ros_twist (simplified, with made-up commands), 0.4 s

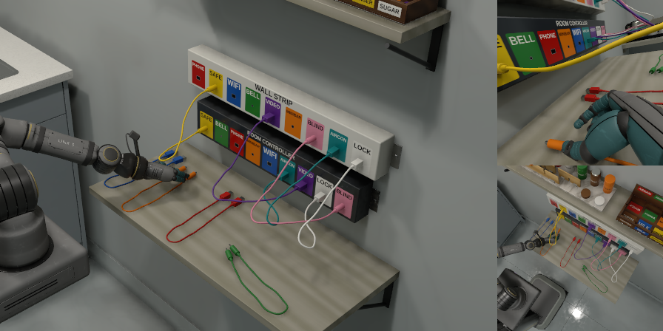R 569 50 38, 85 14 -52, 16 -99 0, 13, tips 13 22 104, 13 57 105, 5 37 63. Base. Camera -462 -1205 1139, 60 58 -55, 71 -70 3

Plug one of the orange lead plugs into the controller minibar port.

twist: {linear: {x: 0.053, y: 0.010, z: -0.064}, angular: {x: -0.01, y: 0.00, z: 0.02}}
gripper: {position: 0.012}
thumb: {thumb_x: 0.000, thumb_y: 0.000, thumb_z: 0.000}
index: {index_x: 0.000, index_y: 0.000, index_z: 0.000}
middle: {middle_x: 0.000, middle_y: 0.000, middle_z: 0.000}
cmd_vel: {linear: {x: 0.000, y: 0.000}, angular: {z: 0.000}}
